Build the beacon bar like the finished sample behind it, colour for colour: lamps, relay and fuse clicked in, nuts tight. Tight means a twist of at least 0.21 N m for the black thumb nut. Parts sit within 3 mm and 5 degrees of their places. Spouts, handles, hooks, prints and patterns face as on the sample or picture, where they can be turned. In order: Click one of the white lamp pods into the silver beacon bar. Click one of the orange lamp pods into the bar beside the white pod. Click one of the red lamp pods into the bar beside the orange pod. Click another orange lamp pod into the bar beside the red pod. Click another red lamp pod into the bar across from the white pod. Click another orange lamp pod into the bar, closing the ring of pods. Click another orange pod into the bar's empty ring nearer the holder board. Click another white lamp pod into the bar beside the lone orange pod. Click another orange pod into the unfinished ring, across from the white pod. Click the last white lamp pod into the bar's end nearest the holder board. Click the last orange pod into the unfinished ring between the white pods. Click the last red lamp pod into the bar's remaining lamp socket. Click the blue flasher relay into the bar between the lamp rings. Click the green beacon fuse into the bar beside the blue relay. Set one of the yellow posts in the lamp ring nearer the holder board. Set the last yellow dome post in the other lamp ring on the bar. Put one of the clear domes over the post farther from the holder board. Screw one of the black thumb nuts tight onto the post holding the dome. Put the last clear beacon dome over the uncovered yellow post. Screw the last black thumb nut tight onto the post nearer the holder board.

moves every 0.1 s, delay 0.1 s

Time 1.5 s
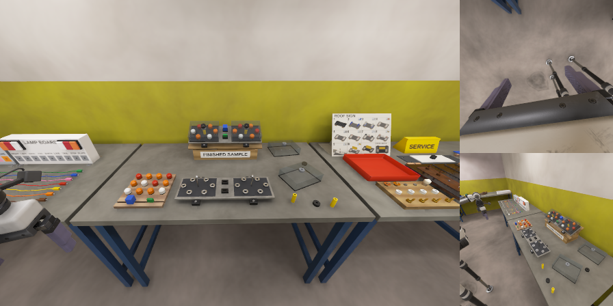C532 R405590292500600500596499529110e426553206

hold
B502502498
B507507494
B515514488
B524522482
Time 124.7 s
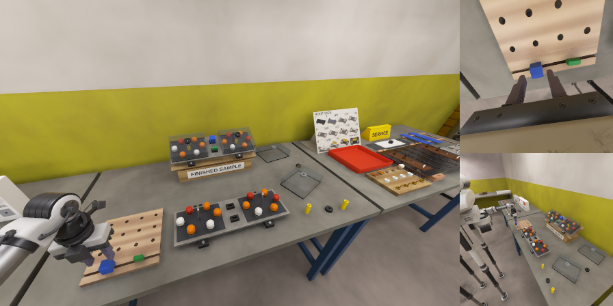C532 R410631308500600500596500529042e413586218

R501524499
R500522500
R500518500
R500513500
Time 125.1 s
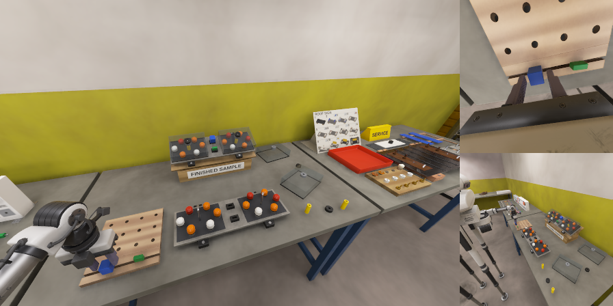C532 R410639307500600500596500529042e414591218

R500507500
R500503500
hold
R500500500500500500477
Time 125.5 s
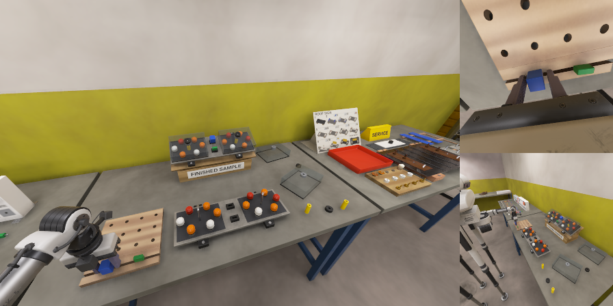C532 R410643307500600500596500529042e414593217

hold
hold
hold
hold
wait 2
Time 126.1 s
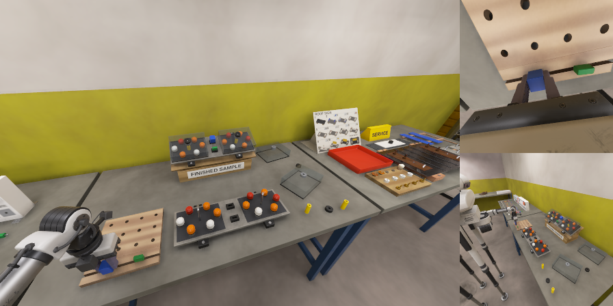C532 R410643307500600500596500529028e414593217

hold
R501490500e500493499
R504480502e498487502
R516473509e496483508
R529474517500500500500e493485518
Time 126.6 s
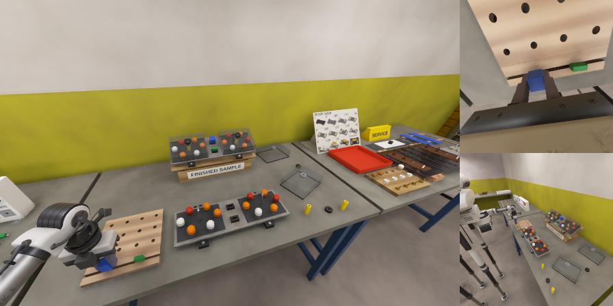C532 R411638308500600500596500529028e414590218

R540473524
R547480527
R550481529
R551483529e493486541
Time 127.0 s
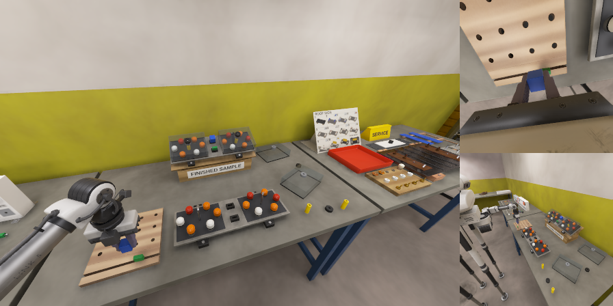C532 R427628317500600500596500529028e411584228

R551483529e495483543
R550483529e498483547
R551484529e501485550
R550484529e505485553
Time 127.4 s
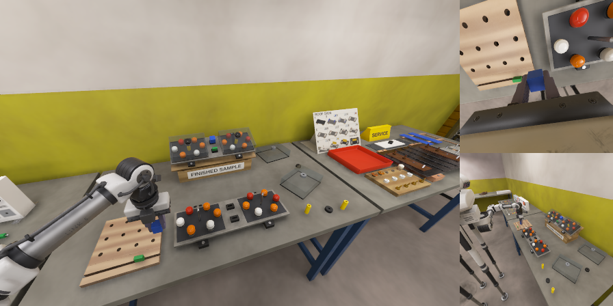C532 R448621329500600500596500529028e409578246

R550483529501500500500e508483552
R551484528e512482552
R551485529e516483553
R551488529e520486554
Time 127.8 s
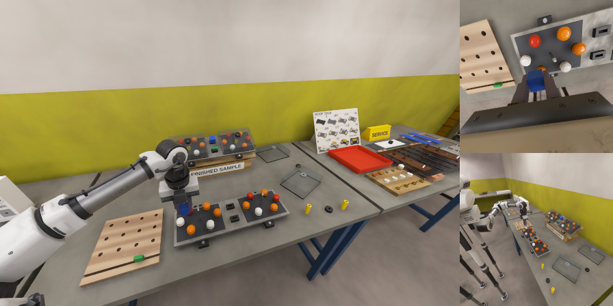C532 R468615340499600500596501529028e412571268

R551491530e524489554
R552496529e527491552
R551503529e529494549
R549512528e529499545
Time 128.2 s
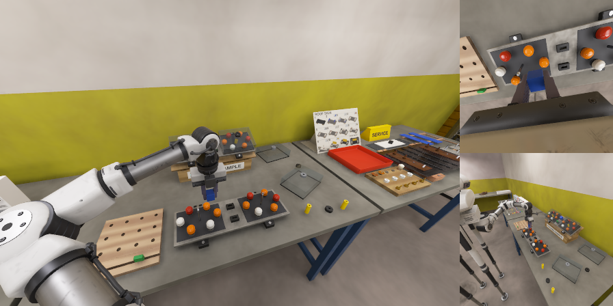C532 R489612352500600500596501529028e421566289

R540525523e524507536
R530534517e518514527
R516535510e508517515
R507528504e503513507
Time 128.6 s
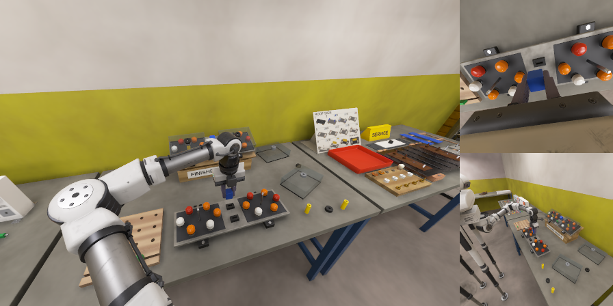C532 R504622360499600500596501529028e432568305

R502516501
R501506500500501500500
R500500500
hold
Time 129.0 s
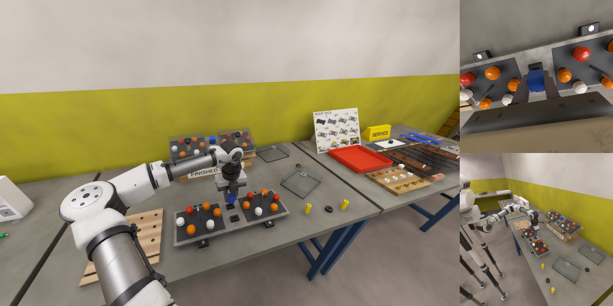C532 R505628361500600500596500529028e433571307

hold
R499505501
R499510502500500499500
R499512501
R499509501
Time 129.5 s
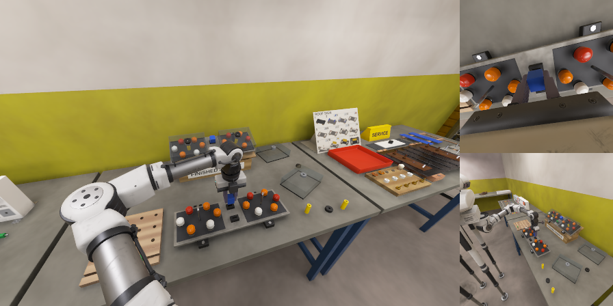C532 R505630361500600500596500529028e432573307

R500507500
R500507500
R500509500
R500510500
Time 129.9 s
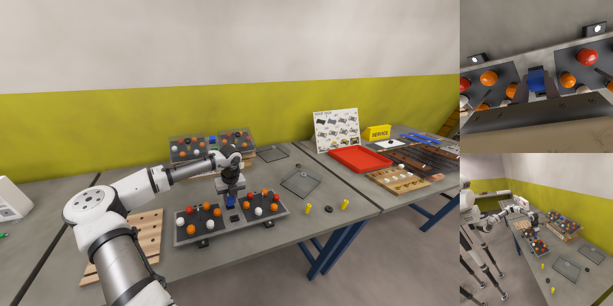C532 R505633362501600500596499529028e432575307

R500508500
hold
hold
R500508500
R500511500
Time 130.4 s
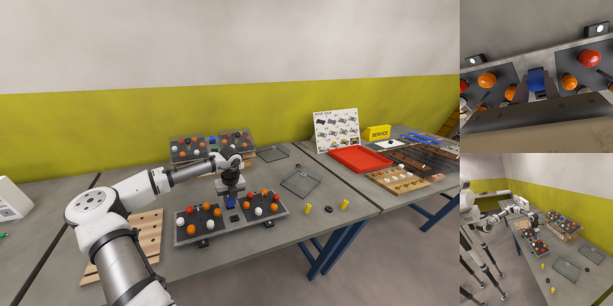C532 R505634362501600500596499529028e432576308

hold
hold
hold
hold
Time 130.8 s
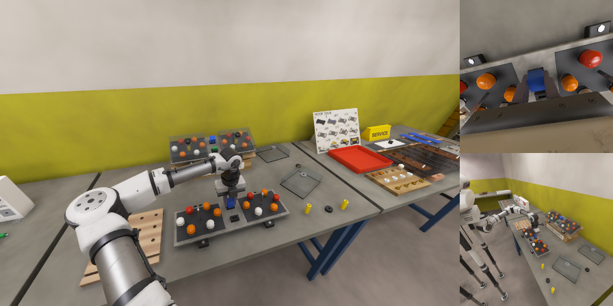C532 R505635362501600500596499529028e432576308

hold
R500502499
R500498499
R500497499
hold
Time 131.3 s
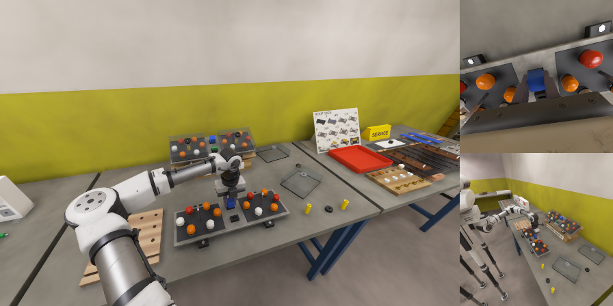C532 R505635361501600500596499529028e432576307

hold
R500499500499500500515
R500500500
hold
hold
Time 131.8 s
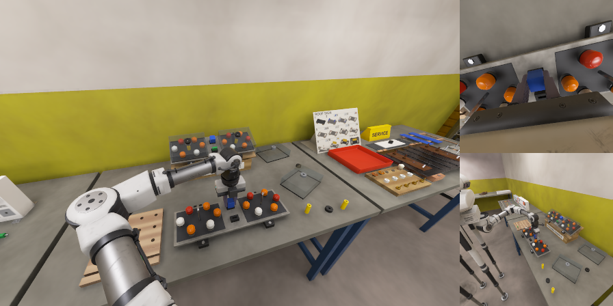C532 R505636362501600500596500529028e432576308

hold
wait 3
R500492500e500492499
R499482500
R495470497
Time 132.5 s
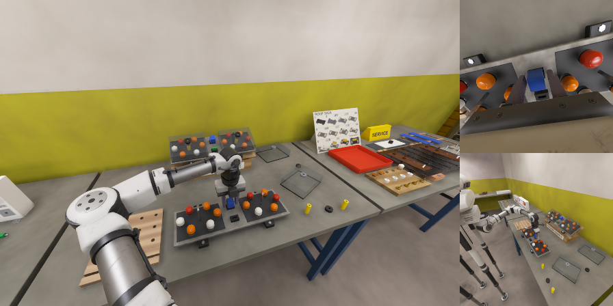C532 R505635362501600499596500529043e432576307

R489465493
R477468485
R465475477e477489466
R457483472e472492456
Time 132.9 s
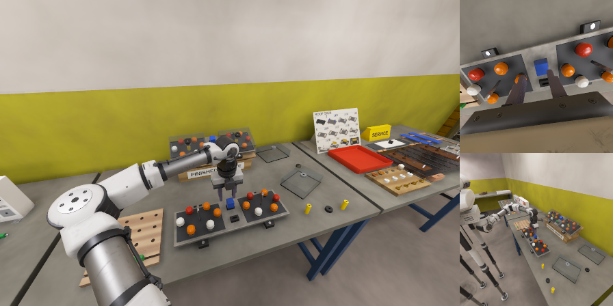C532 R500622359501600500596500528043e429570303

R455489471e473495453
R454494470
R453497470
R453499469
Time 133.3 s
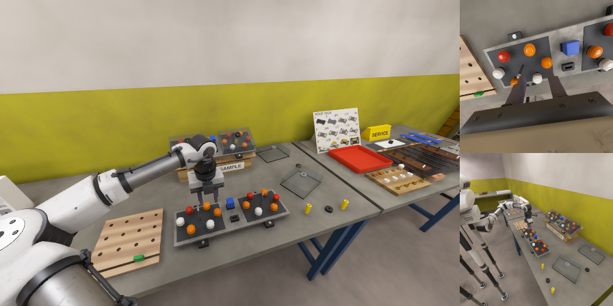C532 R483617347501600500596499528043e418568284

R453500469
R453502469e487507446
R453503470
R453505470500500501500
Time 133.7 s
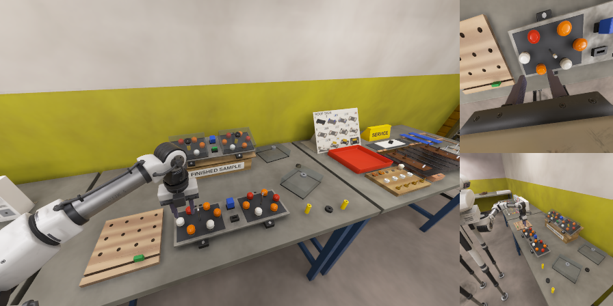C532 R464617335501600500596499528043e411572262

R453507470e497509447
R454511470e502496446
R456515471e505496450
R461522474e505507457
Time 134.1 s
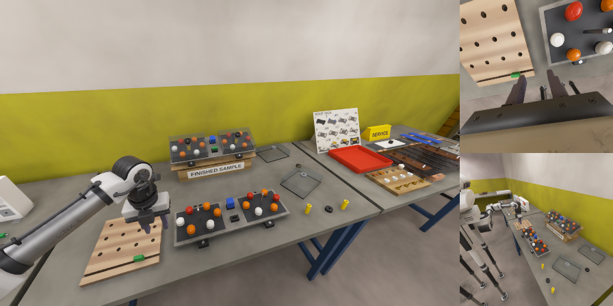C532 R445620323500600500596500528043e409575240

R467527478e505515467
R479527486
R489522493
R497513498
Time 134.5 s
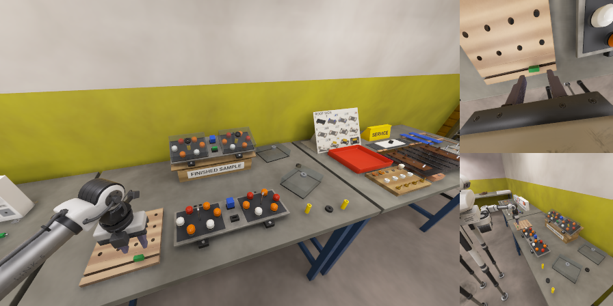C532 R431629314500600500596500529043e411579226

hold
hold
hold
R500506500500504500500
R500514499500508500500
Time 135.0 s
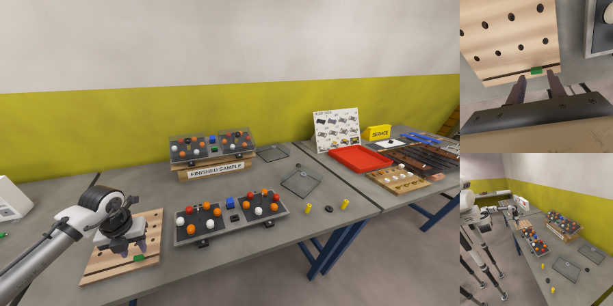C532 R431632314500600500596500528043e411581225

R500520499
R501520500500503500500
R500518500
R500513500
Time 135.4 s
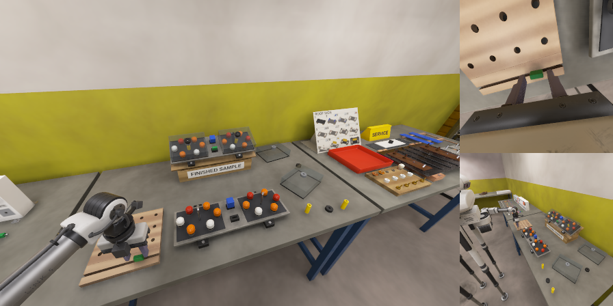C532 R431639313500600500598500521043e411585225

R500507500
hold
hold
R500500500500500500475
hold
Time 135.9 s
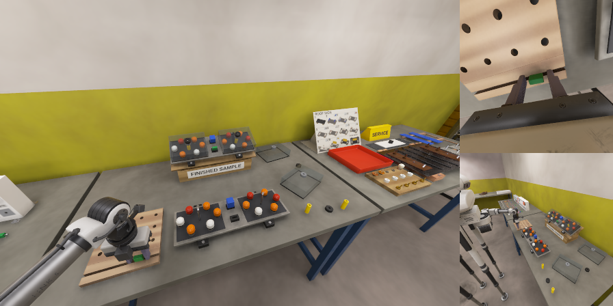C532 R431642313500600500598500521043e411587225

hold
hold
hold
hold
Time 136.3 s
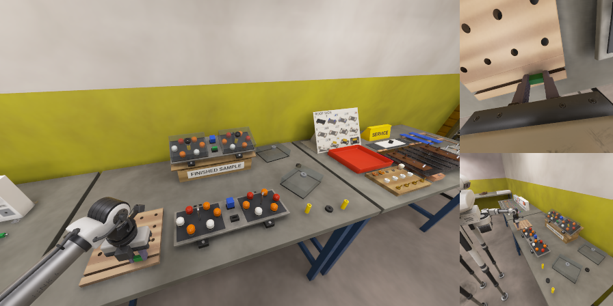C532 R431642313500600500598500521026e411587225

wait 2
R500491500
R502481501e500488502
R511471504500499500500e499481509
R521468509e497480517
R534469515500499500500e495483526
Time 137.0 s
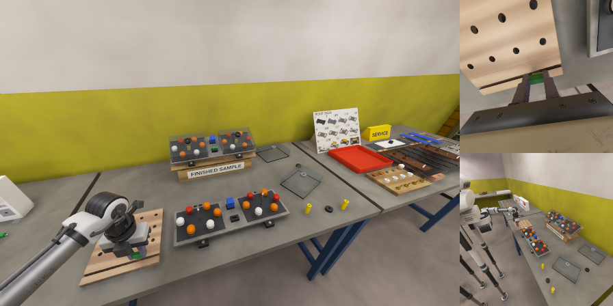C532 R432636314500600500598500522026e411582226

R543474519500499500500e495481536
R549482521e496484543
R550486522500499500500e498486547
R551489522500498499500e501487550
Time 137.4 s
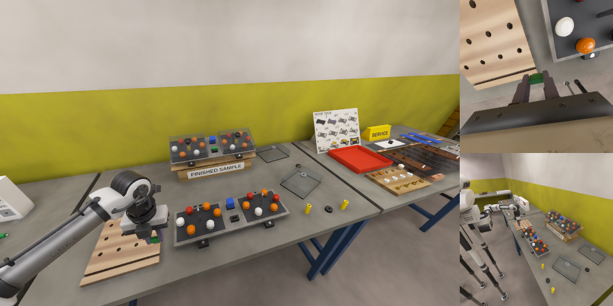C532 R448626321499600500597501523026e409576240

R552491522e504487552
R552493522e508487554
R552495523500499500500e511487555
R552496523501498500500e516487556
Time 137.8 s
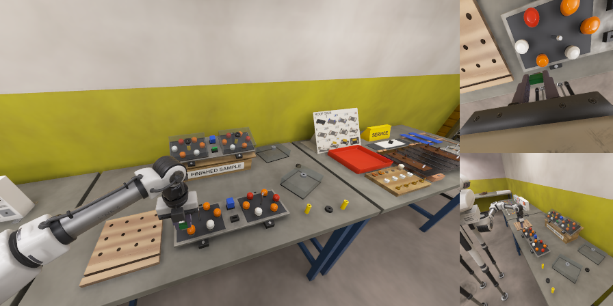C532 R469622329500600500597500524026e411570261

R553497523e519489555
R553499522500499499500e523491554
R552502522500498499500e527493553
R549507521e528497549
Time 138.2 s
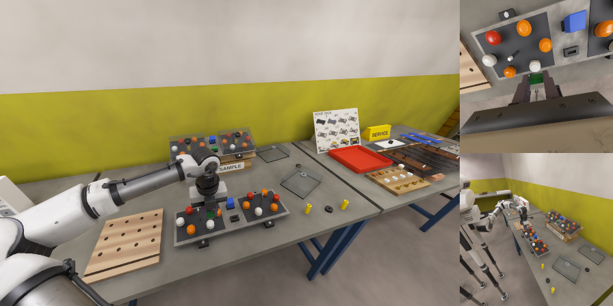C532 R490621339500600500596501527026e419565283

R545512519e527500543
R531516514
R518517508501499500500
R506512503
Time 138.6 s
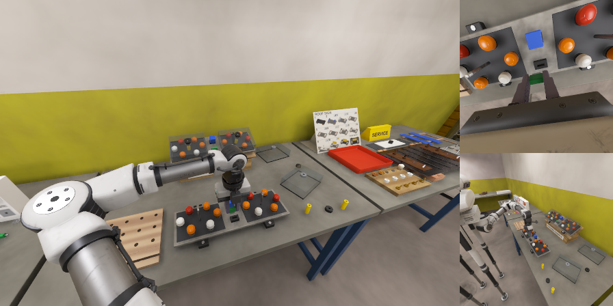C532 R507625346500600500596500528026e429564301

hold
hold
hold
R500505501
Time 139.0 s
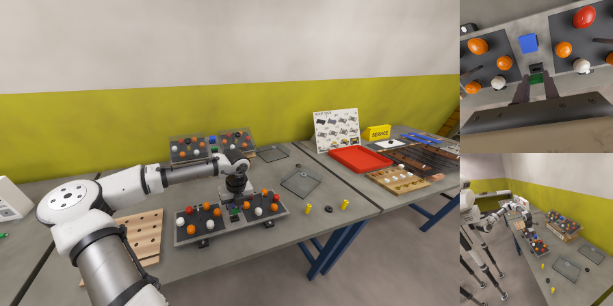C532 R509628347500600500596500529026e430566303

R500511501499500499500
R500512501
R500510501
R500507500
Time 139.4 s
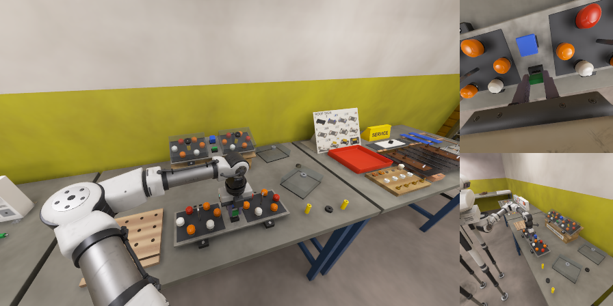C532 R509632347501600499596500529026e430568303

R500507500
R500509500
R500510500
R500510500
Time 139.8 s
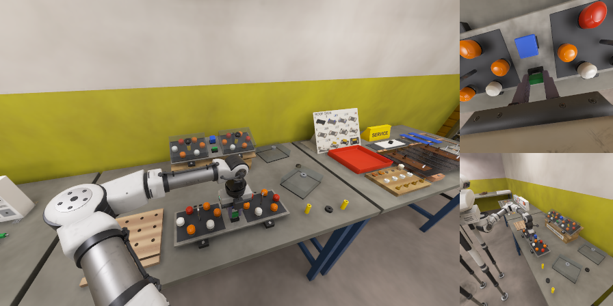C532 R509634347501600500596499529026e430570304

hold
R500506500
R500506500500500500500
hold
R500507500
R500509500
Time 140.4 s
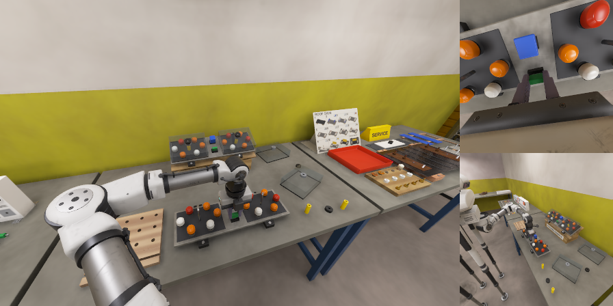C532 R509635347500600500596500529026e430570304

hold
R500509500
hold
hold
R500502500
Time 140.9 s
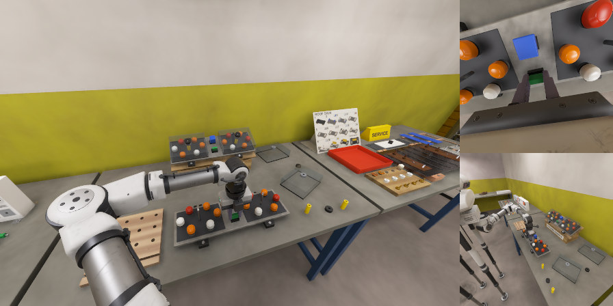C532 R509636347500600500596500529026e430571304

R500499500
hold
hold
hold
hold
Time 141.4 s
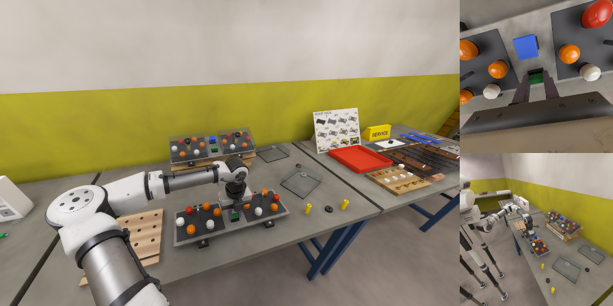C532 R509636347500600500596500529026e430571304

R500499500500500500514
hold
hold
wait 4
R501491500500500500496e502493500
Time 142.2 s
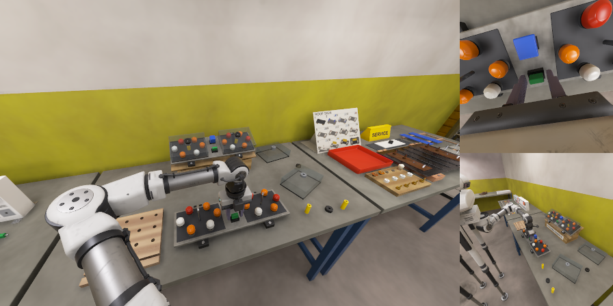C532 R509636347500600500596500529040e430571304

R503482500e503488500
R513476503e509486507
R526477505e518487517
R541482508e530489528
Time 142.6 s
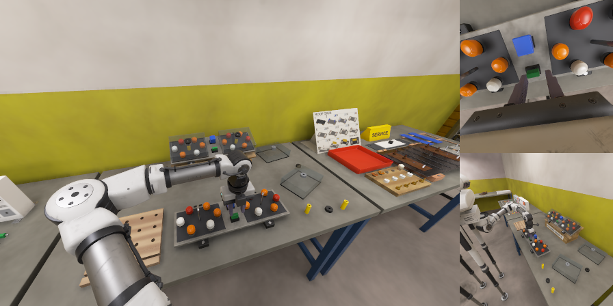C532 R512629348500600500596500529036e431567305

R552488509e538492534
R557494510e545495536
R558498510e548496534
R558501511e549499531
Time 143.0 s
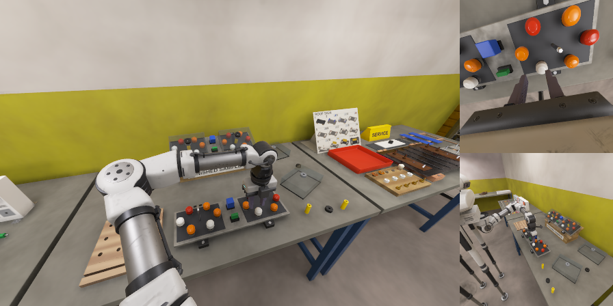C532 R533624351500600500596500529036e446563317

R558502511e550501528
R557503510e552504525
R557504510e553504521
R557504510e553504517
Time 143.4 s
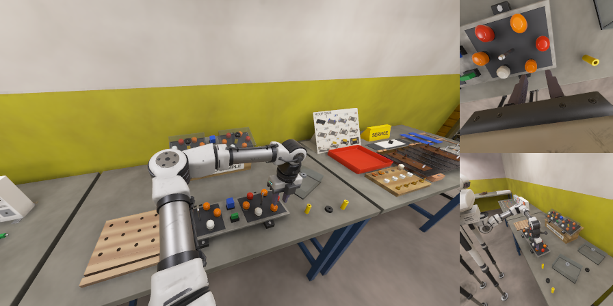C532 R556625355500600499596500529036e467564329

R557504510e555505514
R556506510e555508511
R552507510e552508507
R540508508
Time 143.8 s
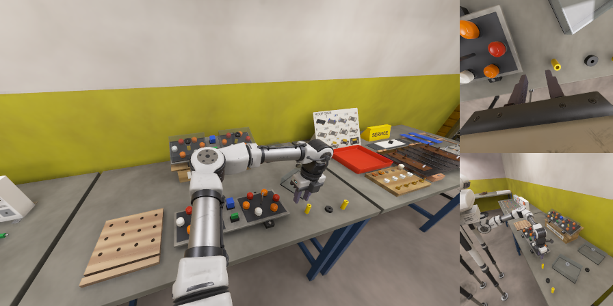C532 R579627359500600499596501529036e489566335

R527509505
R513506503
hold
hold
